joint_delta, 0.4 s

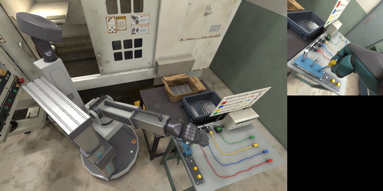R joints 85 114 164 27 -88 -43, 201 -638 272, 0 1 -100, 80 -59 -1, 4, tips 12 36 121, 24 62 123, 6 49 121, -8 28 64, -17 31 57. Torso joints 408. Base. Camera -235 -573 1020, 53 38 -76, 62 -79 3

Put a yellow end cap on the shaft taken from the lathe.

R494498489479526484496t502506498i499492498m500504502r500500499l501500501 B500500500
